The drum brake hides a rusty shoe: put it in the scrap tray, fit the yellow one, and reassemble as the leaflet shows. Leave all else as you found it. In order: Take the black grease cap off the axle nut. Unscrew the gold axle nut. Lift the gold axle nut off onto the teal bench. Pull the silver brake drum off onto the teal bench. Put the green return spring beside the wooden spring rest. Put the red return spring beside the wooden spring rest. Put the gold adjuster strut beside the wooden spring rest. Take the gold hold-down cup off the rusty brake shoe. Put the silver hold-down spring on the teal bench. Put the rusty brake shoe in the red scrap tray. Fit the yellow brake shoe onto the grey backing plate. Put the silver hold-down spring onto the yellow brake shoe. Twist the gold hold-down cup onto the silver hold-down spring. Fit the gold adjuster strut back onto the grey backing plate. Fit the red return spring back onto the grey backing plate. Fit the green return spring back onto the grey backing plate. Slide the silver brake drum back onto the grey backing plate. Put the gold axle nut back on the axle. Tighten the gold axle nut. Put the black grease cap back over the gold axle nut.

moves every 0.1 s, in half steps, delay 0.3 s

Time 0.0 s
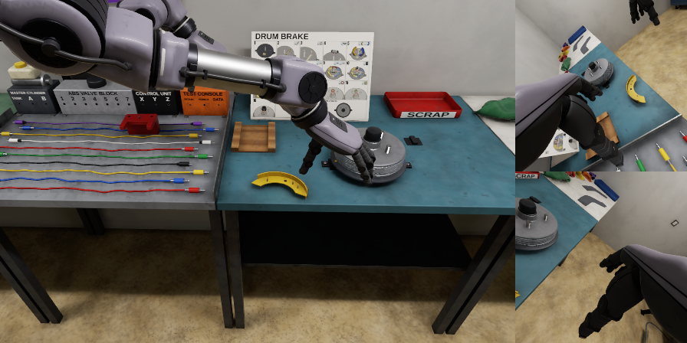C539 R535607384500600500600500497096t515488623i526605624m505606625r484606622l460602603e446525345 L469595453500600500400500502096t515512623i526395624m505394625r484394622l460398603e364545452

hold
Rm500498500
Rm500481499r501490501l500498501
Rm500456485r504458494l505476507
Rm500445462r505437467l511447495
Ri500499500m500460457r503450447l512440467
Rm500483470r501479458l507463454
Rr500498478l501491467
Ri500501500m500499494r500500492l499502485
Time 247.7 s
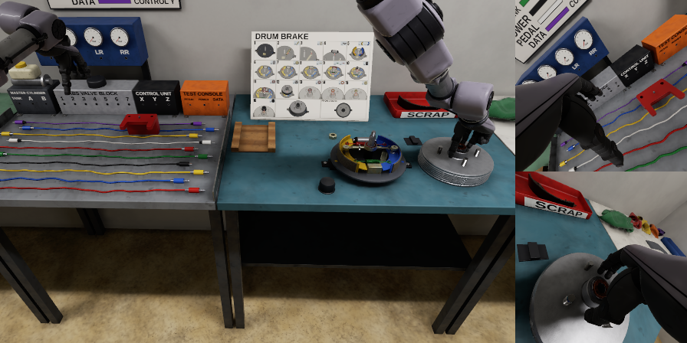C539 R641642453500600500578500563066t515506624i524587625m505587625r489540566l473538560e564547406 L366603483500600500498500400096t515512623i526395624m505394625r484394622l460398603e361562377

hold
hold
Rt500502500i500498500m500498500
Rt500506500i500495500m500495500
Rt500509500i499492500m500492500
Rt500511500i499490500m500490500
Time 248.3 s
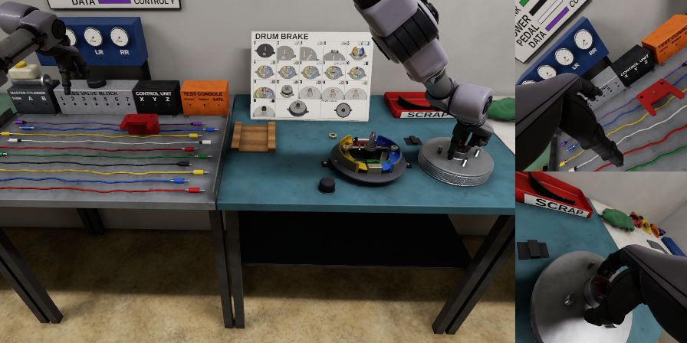C539 R641644453500600500578500563066t515506624i524587625m505587625r489540566l473538560e563548410 L366604483500600500498500400096t515512623i526395624m505394625r484394622l460398603e361562377

Rt500511500i499489500m500489500
Rt500506500i499489500m500489500
Rt500499500i500499500m500499500
Rt502524494i499489497m500490496r500500498l500500498
R499502498t505548481i498478493m500479491r500500497
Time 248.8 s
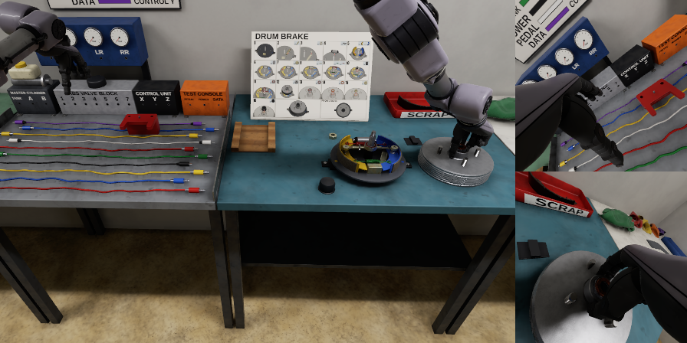C539 R641644453500600500578500563044t515516625i523576626m505576626r489540566l473538560e563548410 L366603483500600500498500400096t515512623i526395624m505394625r484394622l460398603e361562377

Rt508560467i497468488m500470486r500500497l500500497
Rt507558468r500500497
Rt508559466i497466487m500468485r500500497l500500498
Rr500500497l500500498
R502500499500500500500r500500497l500500498
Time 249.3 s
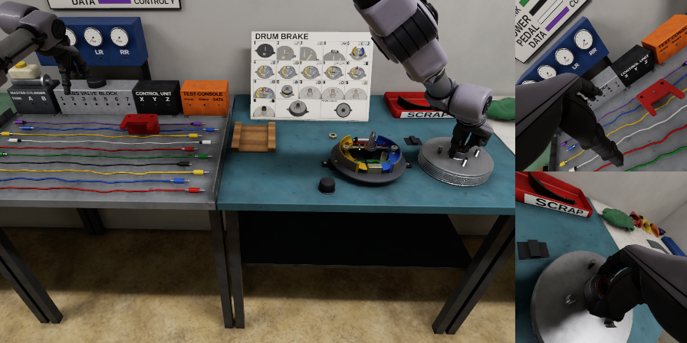C539 R641644453500600500578500563040t515519624i523574625m505574625r489540563l473538557e563548410 L366603483500600500498500400096t515512623i526395624m505394625r484394622l460398603e361562377

hold
R502498499r500501497l500501498
R502494499
R502488499
R502482499r500501499l500501498
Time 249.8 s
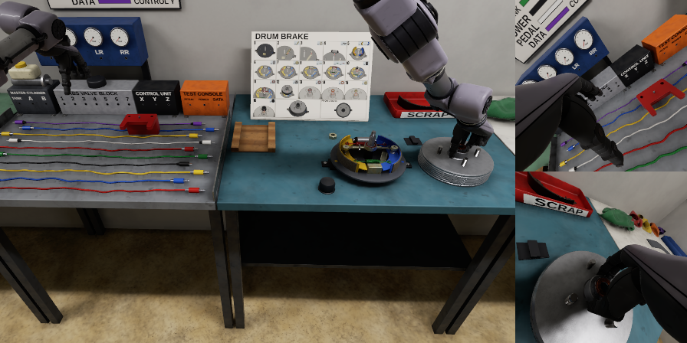C539 R641644453499600500578500562040t515519624i523574625m505574625r489540559l473538554e563548411 L366603483500600500498500400096t515512623i526395624m505394625r484394622l460398603e361562377

R506476501
R511472504
R509468506
R494454505500504500500
R474446502500510500500
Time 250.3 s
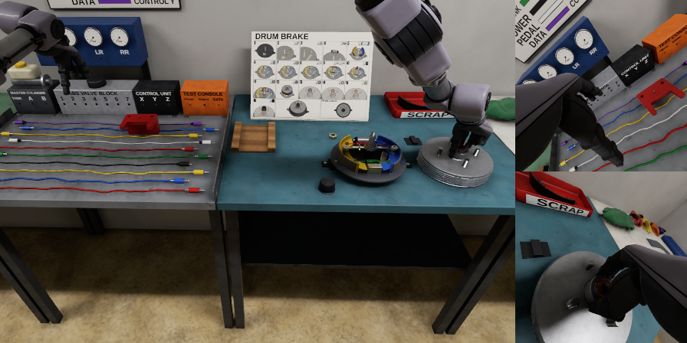C539 R639643452499600500578501562040t513519624i523573625m505574625r488542556l472539552e563548405 L365603482500600500498500400096t515512623i526395624m505394625r484394622l460398603e361562377

R457444503500516500500
R445436504500520500500
R439432506502522499500
R441434505503520500500
R438438504501522502500
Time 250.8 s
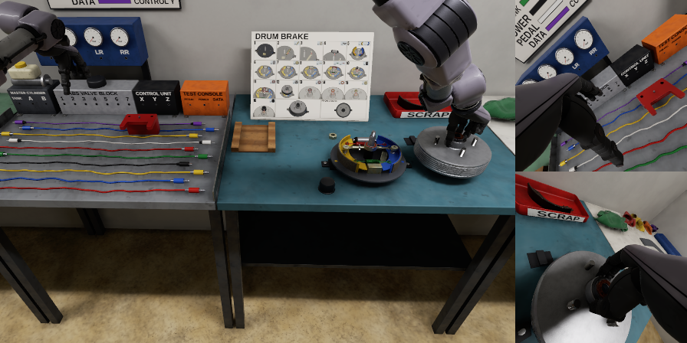C539 R634634453500600499582501557039t512519624i523573625m505575625r488542556l472539551e567541390 L366603482500600500498500400096t515512623i526395624m505394625r484394622l460398603e361562377

R438438504500522500500t512559465i497468488m500467484r500501500l500501500
R439440506500522500500
R438444504500522503500
R435454504498522501500
R431466505498524501500
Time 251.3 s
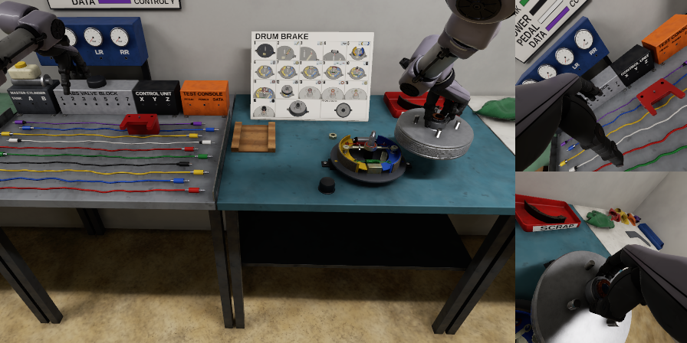C539 R615618453501600500592499538039t513519624i523573625m505575625r488543556l472540551e577522380 L366603482500600500498500400096t515512623i526395624m505394625r484394622l460398603e361562377

R426482506498526501500
R422494504498526501500
R411504505500528503500
R416498508500526500500
R432494509500522500500
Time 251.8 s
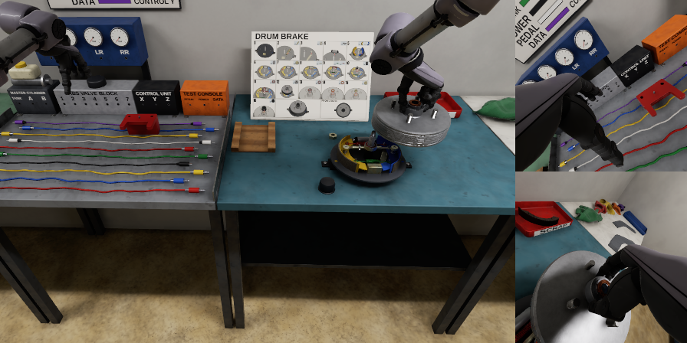C539 R597609453500600500598500517039t514519624i523572625m505574625r488543556l472540551e582509384 L366604483500600500498500400096t515512623i526395624m505394625r484394622l460398603e361562377

R445494504500518500500
R471492502499510498500
hold
R504490502500500500500
hold
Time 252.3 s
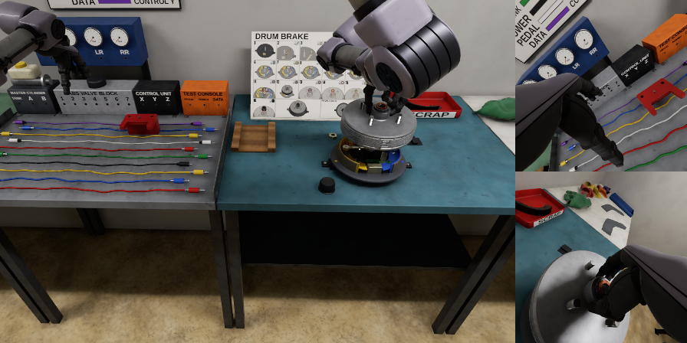C539 R577611454499600500600501497039t514519624i523572625m505574625r488543556l472540551e555546373 L366603482500600500498500400096t515512623i526395624m505394625r484394622l460398603e361562377

hold
R502480503t511560464e507484502 L501490502e500490500
R502462503e507468502 L503474500e500472500
R502448503t509560465i497468487e507454502 L503460500e500460500
R503448500e506452501 L503458500e500458500
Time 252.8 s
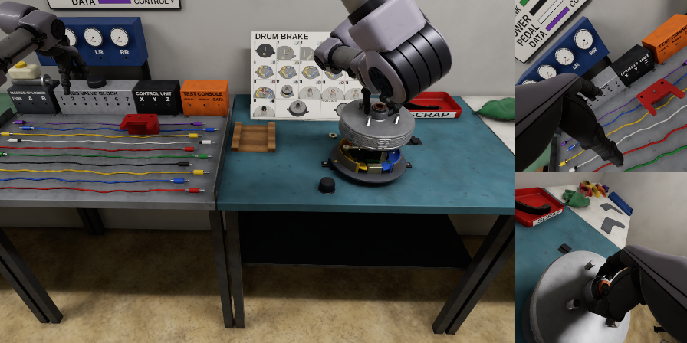C539 R577611454499600500600501497039t514519624i523572625m505574625r488543556l472540551e553548373 L366603482500600500498500400096t515512623i526395624m505394625r484394622l460398603e361562377

R503456500e503458500 L501464502e503462500
R501472502e494484502 L501482502e501480502
hold
L503500500
hold
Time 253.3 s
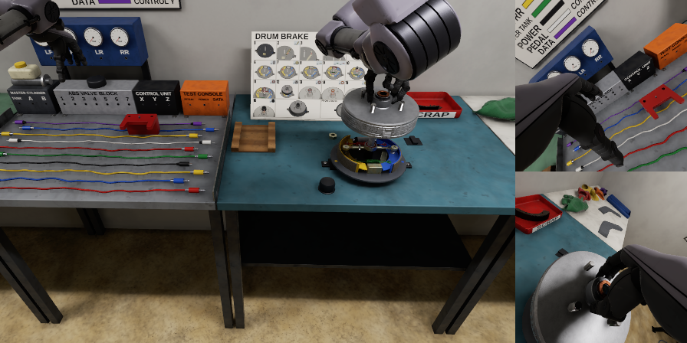C539 R577602454500600500600500497039t511519624i523572625m505575625r488543556l472540551e553539373 L366594483500600500498500400096t515512623i526395624m505394625r484394622l460398603e361552377

hold
R504488502
R504490502
R504508502499500498500t514560465
R502528503
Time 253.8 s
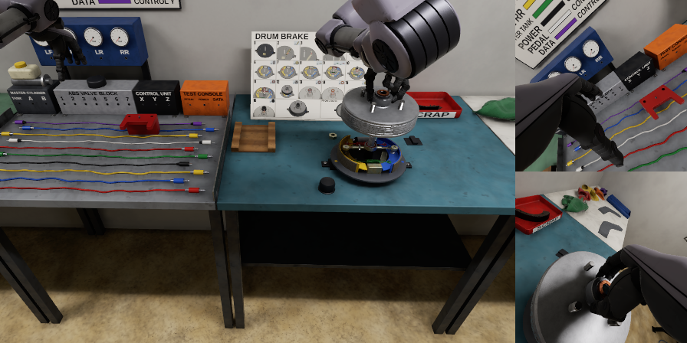C539 R577602454499600500600501497039t511519624i523572625m505575626r488543556l472540551e552539373 L366593482500600500498500400096t515512623i526395624m505394625r484394622l460398603e361552377

R501534502
R501526502t510560465
R504512502
hold
hold
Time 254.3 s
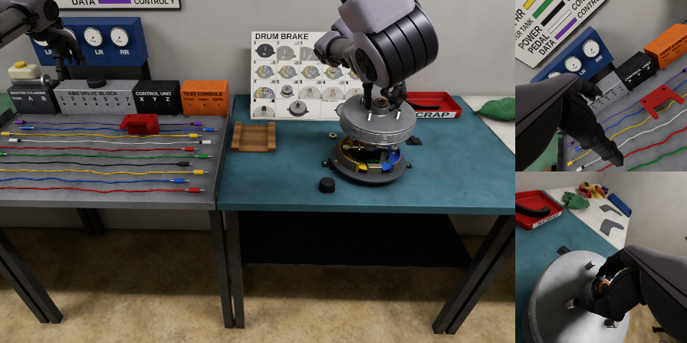C539 R577609454500600500600500497039t515518624i523572625m505574625r488543556l472540551e547543374 L366593482500600500498500400096t515512623i526395624m505394625r484394622l460398603e361552377

hold
hold
hold
R504488502
hold
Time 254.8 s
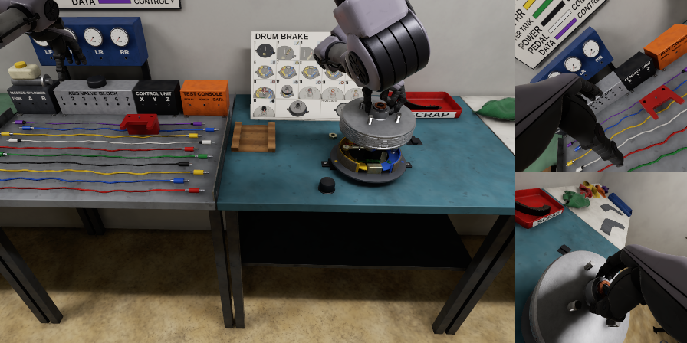C539 R577611454500600500600500497039t512519624i523572625m505574626r488543556l472540551e545545375 L366593482500600500498500400096t515512623i526395624m505394625r484394622l460398603e361552377

R504488502
hold
hold
R502510506491502502500
R503532510485502504500
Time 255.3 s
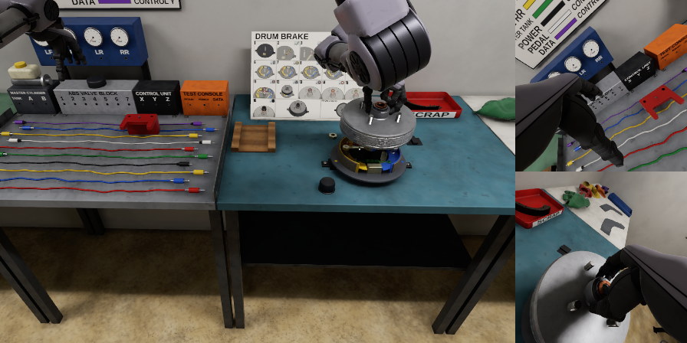C539 R578611454500600500600500497039t512519624i523572625m505574626r488543556l472540551e546544375 L366593482500600500498500400096t515512623i526395624m505394625r484394622l460398603e361552377

R498544511490500503500
R501542504
R503540500
R504532502499500498500
R502514503
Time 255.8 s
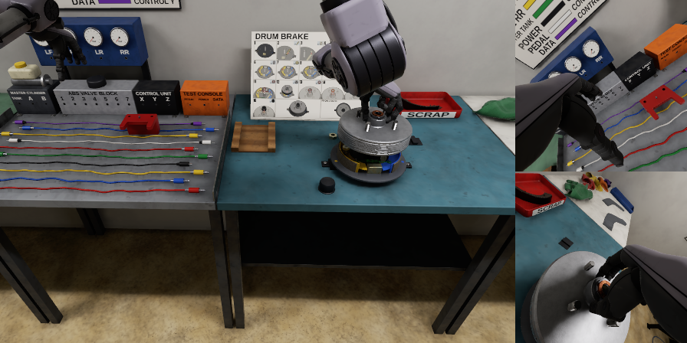C539 R577618456498600493600502496039t512519624i523572625m505574626r488543556l472540551e540550380 L366593483500600500498500400096t515512623i526395624m505394625r484394622l460398603e361552377

hold
R503488500500500500500
hold
R503490500
R504494502
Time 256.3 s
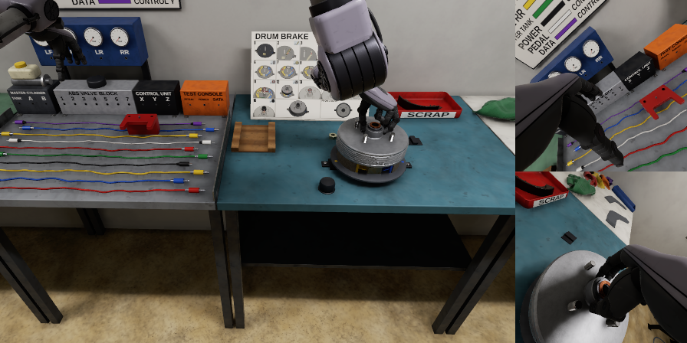C539 R577626456499600493600501496039t512519624i523572625m505574626r488543556l472540551e536553384 L366593482500600500498500400096t515512623i526395624m505394625r484394622l460398603e361552377

R504500502
R501502502
R501500502
R502500503
R504500502
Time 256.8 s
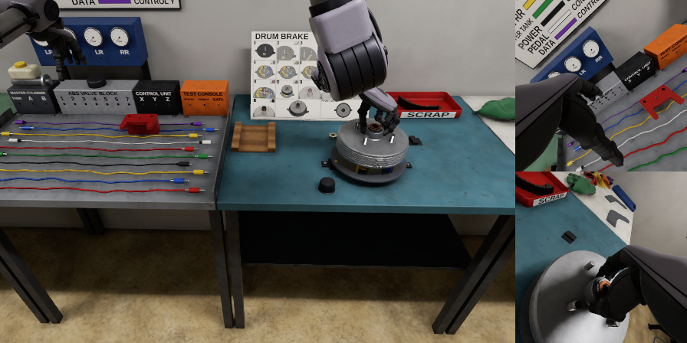C539 R578628455498600493600501496039t512519624i523572625m505574626r488543556l472540551e535553384 L366593482500600500498500400096t515512623i526395624m505394625r484394622l460398603e361552377

R502500503
R504500502
R504500502
R503500500
R501500502
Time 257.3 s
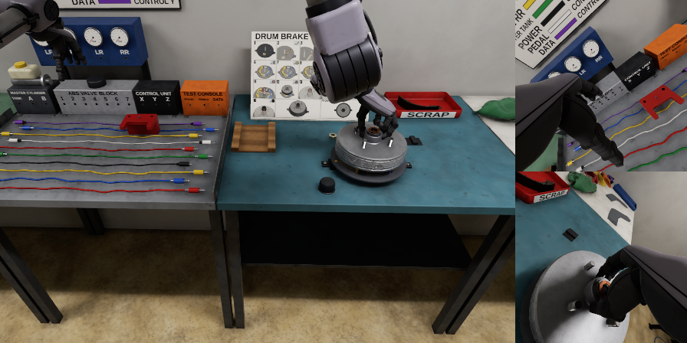C539 R577631455498600493600501496039t512519624i523572625m505574626r488543556l472540551e534554385 L366593482500600500498500400096t515512623i526395624m505394625r484394622l460398603e361552377

R501502502
R502502503
R504502502
R504500502
R504500502
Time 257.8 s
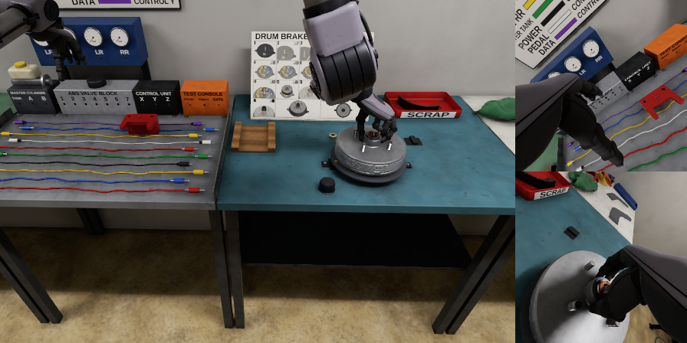C539 R577634455498600493600501496039t512519624i523572625m505574626r488543556l472540551e533555386 L366593482500600500498500400096t515512623i526395624m505394625r484394622l460398603e361552377

R504500502
R501504502
R500504500
R501490502
R500490500
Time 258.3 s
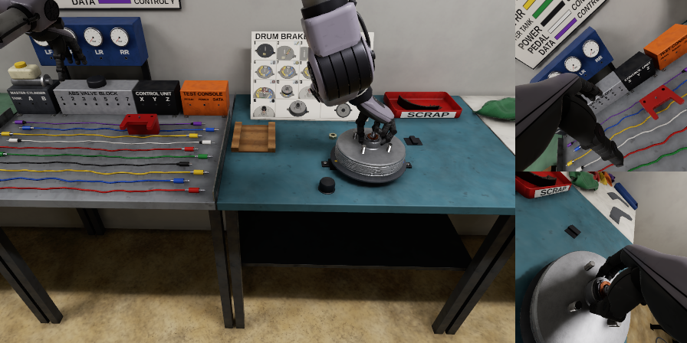C539 R578636456499600493600501496039t511518624i523571625m505574625r488543556l472540551e532555387 L366593482500600500498500400096t515512623i526395624m505394625r484394622l460398603e361551377

hold
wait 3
R503490500t511554475i498475492m500474489
R502498499t504522495i499490498m500489497
Rt500499500i500499500m500499500
Ri500500499m500501500
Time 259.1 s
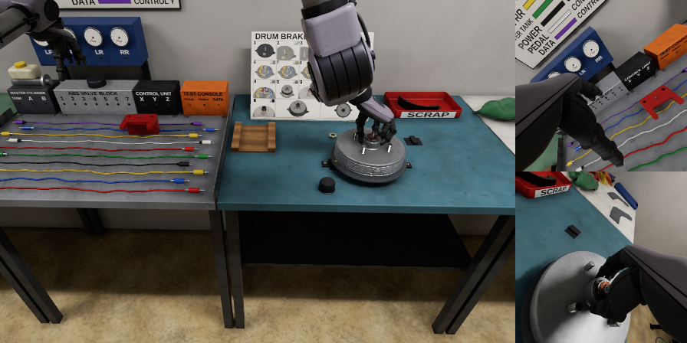C539 R578636456499600493600501496039t511518624i523571625m505574625r488543556l472540551e532555387 L366593482500600500498500400096t515512623i526395624m505394625r484394622l460398603e361552377

Rt499500500i500501500
Ri500501500m500501500
Rt500499499i500502500m500502499
R500496500t501497499i501506500m500506499r500499502l500499502
R500484500t503494499i501509500m500508499r500498506l501498505
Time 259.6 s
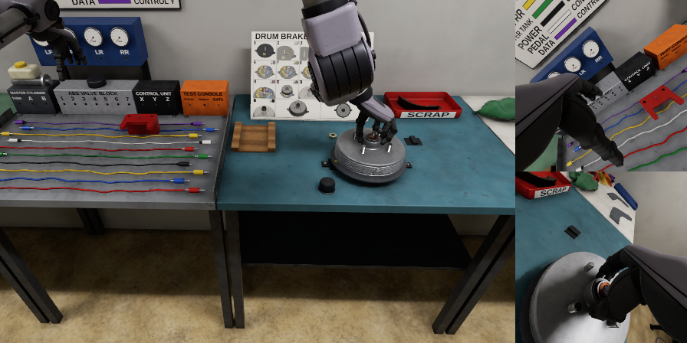C539 R578635456499600493600501496045t511515624i523573625m505576626r488543556l472540551e532555387 L366594483500600500498500400096t515512623i526395624m505394625r484394622l460398603e361551377

R500470500t503495500i501510500m500508500r500497507l501498506
R500466500t503498500i501506500m500504500r500499506
R499472498t502501501i500502500m500501500r500500504l500500503
R499484498i500499500m500498500l500500502
R500494500i500498500
Rm500497500
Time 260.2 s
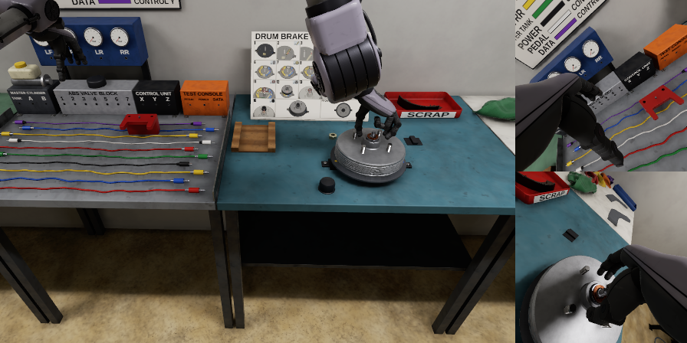C539 R578630456499600493600501496060t514509624i524584625m505586625r489540563l473538557e534554385 L366594483500600500498500400096t515512623i526395624m505394625r484394622l460398603e361552377

Rr500499501
hold
hold
hold
R500502500
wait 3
